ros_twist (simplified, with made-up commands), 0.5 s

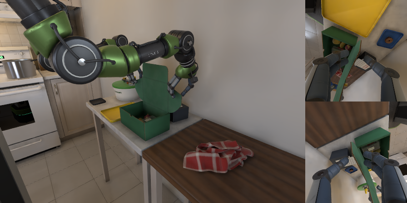R 633 -45 212, -9 34 -94, -99 6 11, 35, tips 0 -27 145, 12 25 147, -12 25 147. L 556 275 211, 8 -33 -94, 86 50 -11, 35, tips 0 27 146, 12 -25 146, -12 -26 146. Base. Camera 250 -603 436, 39 85 -36, 91 -42 -2

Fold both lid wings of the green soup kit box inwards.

right_twist: {linear: {x: -0.001, y: 0.004, z: -0.009}, angular: {x: 0.00, y: 0.00, z: 0.00}}
right_gripper: {position: 0.027}
right_thumb: {thumb_x: 0.000, thumb_y: 0.010, thumb_z: 0.000}
right_index: {index_x: 0.000, index_y: -0.011, index_z: 0.000}
right_middle: {middle_x: 0.000, middle_y: -0.011, middle_z: 0.000}
left_twist: {linear: {x: 0.000, y: -0.003, z: -0.010}, angular: {x: 0.00, y: 0.00, z: 0.00}}
left_gripper: {position: 0.027}
left_thumb: {thumb_x: 0.000, thumb_y: -0.011, thumb_z: -0.002}
left_index: {index_x: 0.000, index_y: 0.007, index_z: 0.000}
left_middle: {middle_x: 0.000, middle_y: 0.009, middle_z: 0.000}
cmd_vel: {linear: {x: 0.000, y: 0.000}, angular: {z: 0.000}}
